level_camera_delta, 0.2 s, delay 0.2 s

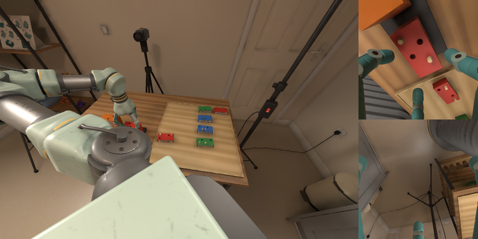R 380 281 -118, 0 100 0, -57 0 82, 142, tips 0 -82 147, 71 41 147, -71 41 147. L -252 457 431, 2 100 0, 14 -1 99, 77, tips 0 49 147, 39 -23 146, -39 -23 146. Base. Head 55 45. Camera 576, 0 71 71, 100 0 0

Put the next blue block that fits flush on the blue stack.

R501500500 L620491508500500500509t500503500i505497500m495497500 B500500500
